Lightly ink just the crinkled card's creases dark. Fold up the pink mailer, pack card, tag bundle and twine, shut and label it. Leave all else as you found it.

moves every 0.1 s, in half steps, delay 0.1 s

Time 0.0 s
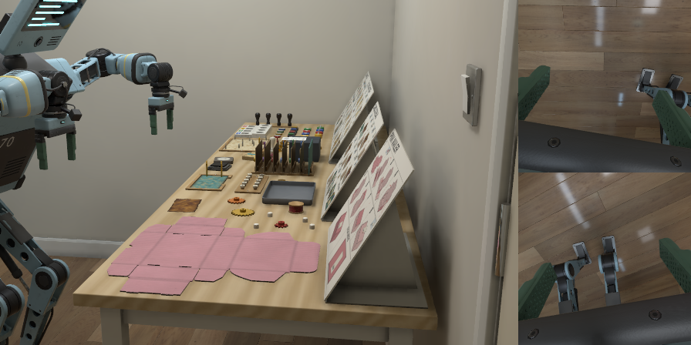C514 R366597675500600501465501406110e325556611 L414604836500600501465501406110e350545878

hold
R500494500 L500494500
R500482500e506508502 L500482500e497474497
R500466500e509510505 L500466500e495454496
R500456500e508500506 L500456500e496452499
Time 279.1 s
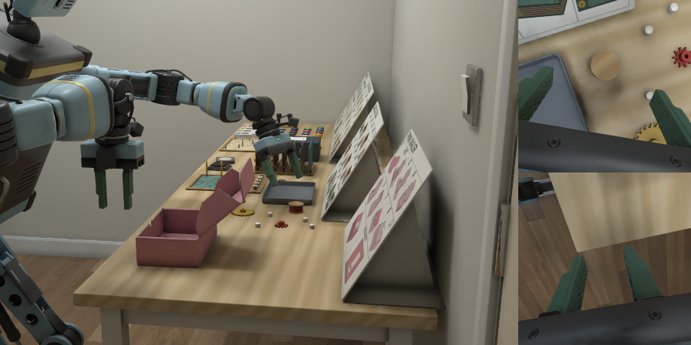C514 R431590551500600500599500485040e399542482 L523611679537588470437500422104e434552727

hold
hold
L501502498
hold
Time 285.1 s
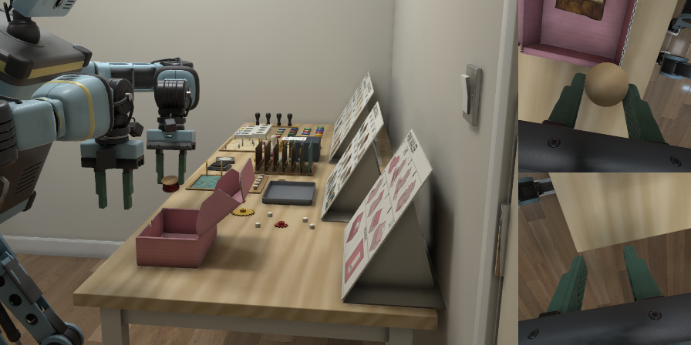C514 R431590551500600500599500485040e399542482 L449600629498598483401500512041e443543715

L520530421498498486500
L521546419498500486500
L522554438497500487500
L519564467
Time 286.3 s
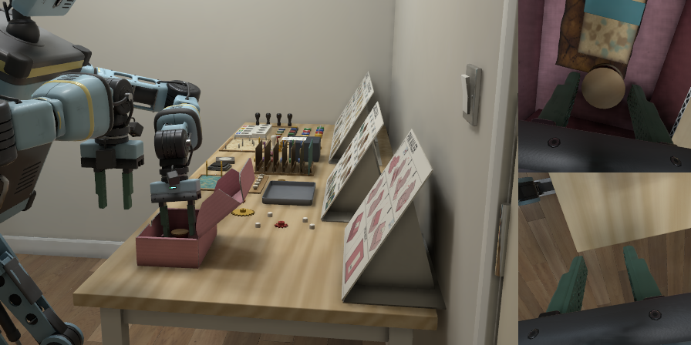C514 R431590551500600500599500485040e399541482 L456628612508598482401510512052e449557697

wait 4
R539498503500500500540 L499466502
R577498506500498500540 L500432503
R592498507500498500540 L502422504
R593498506500498500540 L498430512497500500500e501458518
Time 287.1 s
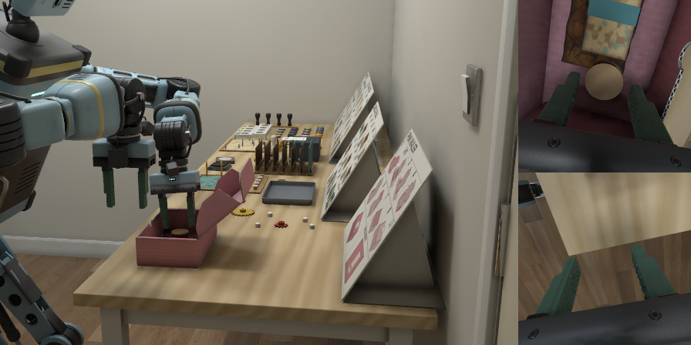C514 R439590552500600500599500485062e402542485 L456620613508598482401510511052e449554698

R593496506498498499533 L496440540493500502500
R592494507498498499500 L495454567488500506500
R592496510e542492544 L495466580482502509500
R593496508500498497500e542490549 L495474573481502511504
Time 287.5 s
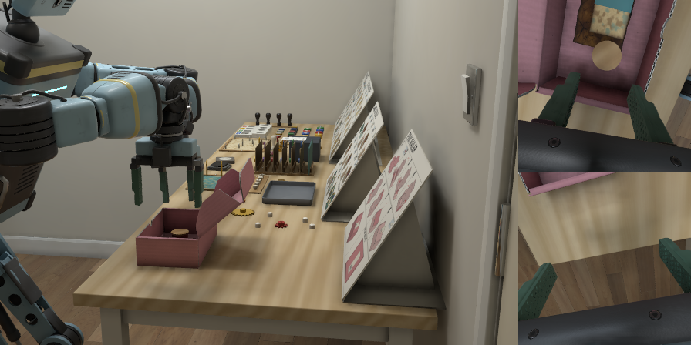C514 R459589553499600500599501487109e412542494 L455607621507597477401509511052e446547709

R593496506e543492555 L498494544477502512500
R586496505498498499500 L502516514473502514500
R553500501 L505542494477502512500
L505552484484500507500
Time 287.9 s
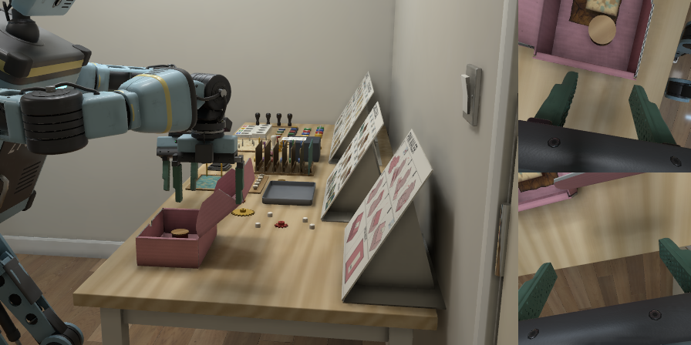C514 R481588555499600500599501488109e422540507 L455606631497591458401502511056e435551727

R501500498 L501536486
L499512494497500500500
hold
hold
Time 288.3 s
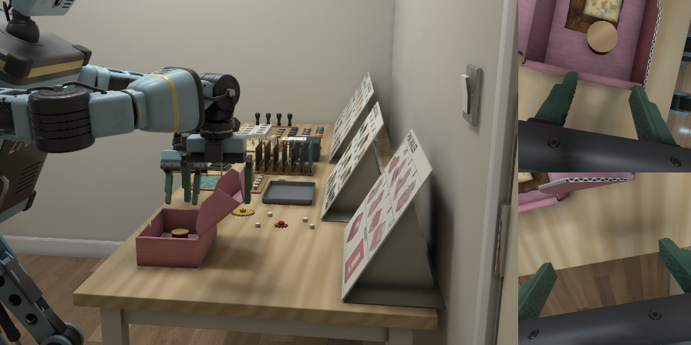C514 R481588555500600500599500488109e422540507 L455613629495588453401500512056e434554726

R500500500 L502500501500502500500
L503500500502502501500
hold
hold
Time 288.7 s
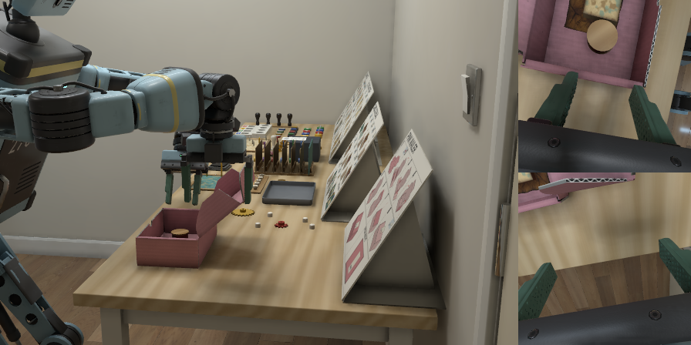C514 R481588555500600500599500488109e422540507 L455613629494588454401500512056e435554726

hold
L500502500500502500500
L500508500
L500512500
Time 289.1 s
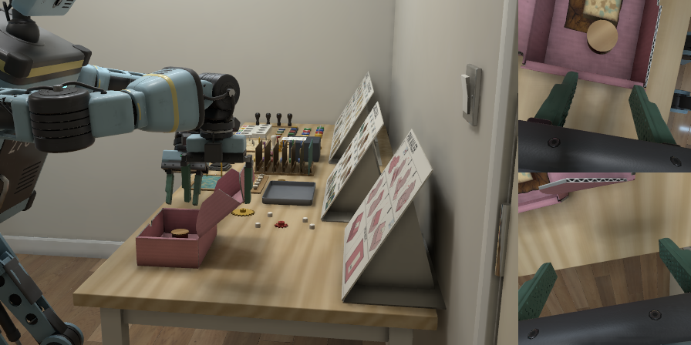C514 R481588555500600500599500488109e422540507 L455613629493588454401500513056e435555726

L500510500498500499500
L500508500
L500510500
L500510500
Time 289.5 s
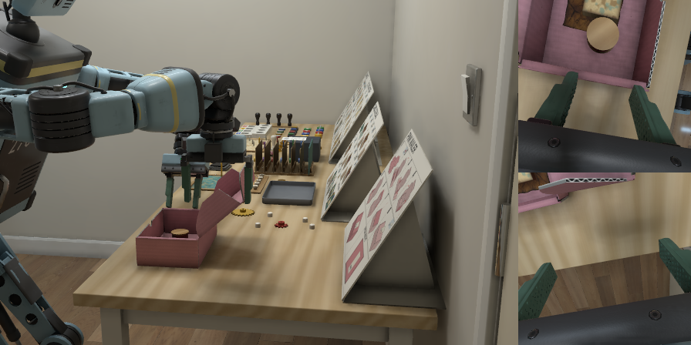C514 R481588555500600499599500488109e422540507 L455615629494588453401500513056e434555726

L500508500
L500500500
hold
L500500500
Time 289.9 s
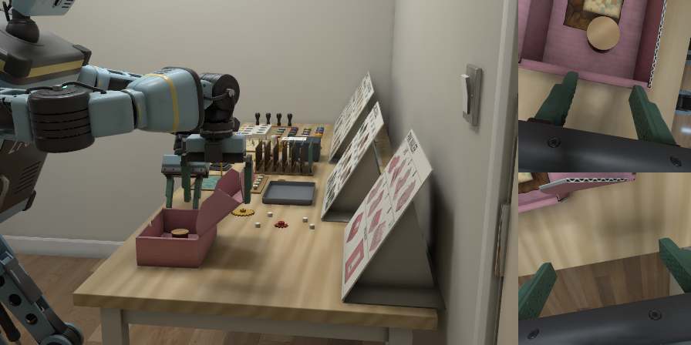C514 R481588555500600500599500488109e422540507 L455616629494588453401500513056e434556726

hold
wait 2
L500506500
L500512500
L499516502
